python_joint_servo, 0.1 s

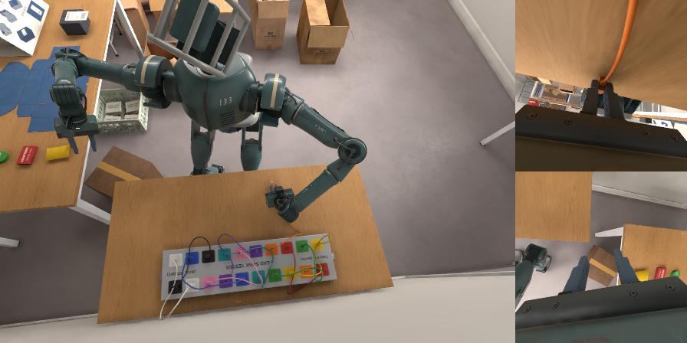R joints 98 98 -68 135 -89 100 1, 319 -400 261, 36 -13 -92, 51 -80 31, 42. L joints 90 64 -122 106 -59 84 53, 259 278 21, -66 -26 -70, 37 -93 0, 11. Torso joints 308. Base. Camera 650 224 1045, -41 -3 -91, -16 99 4
right.servo_j([1.714, 1.714, -1.190, 2.360, -1.545, 1.739, 0.017])
right.gripper.move(0.042)
left.servo_j([1.571, 1.119, -2.126, 1.855, -1.026, 1.457, 0.923])
left.gripper.move(0.011)
torso.move(0.308)
base.move(0.000, 0.000, 0.000)

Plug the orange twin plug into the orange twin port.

left.servo_j([1.615, 1.135, -2.107, 1.885, -1.013, 1.499, 0.974])
left.gripper.move(0.000)
